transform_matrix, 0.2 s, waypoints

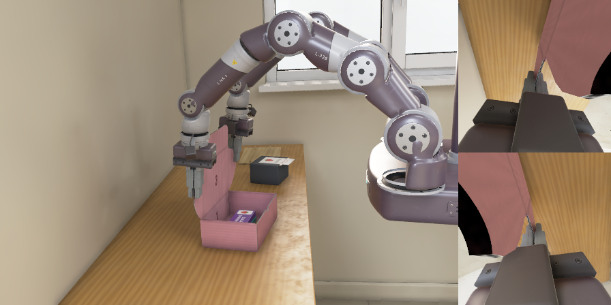R 555 -158 173, 10 5 -99, 99 -7 10, 7. L 553 161 172, 10 -5 -99, -99 -9 -9, 6. Base. Camera 109 1171 554, 32 -91 -25, -95 -31 -6
right matrix: 0.069 0.992 0.105 0.555 0.996 -0.074 0.048 -0.158 0.056 0.101 -0.993 0.173; gripper: 0.007
left matrix: 0.085 -0.992 0.095 0.553 -0.995 -0.090 -0.048 0.161 0.057 -0.090 -0.994 0.172; gripper: 0.006
base: 0.000 0.000 0.000

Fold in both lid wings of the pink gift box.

right matrix: 0.290 0.949 0.123 0.544 0.953 -0.298 0.048 -0.157 0.082 0.103 -0.991 0.173; gripper: 0.004
left matrix: 0.306 -0.945 0.113 0.539 -0.949 -0.313 -0.042 0.156 0.075 -0.095 -0.993 0.172; gripper: 0.004
base: 0.000 0.001 0.000
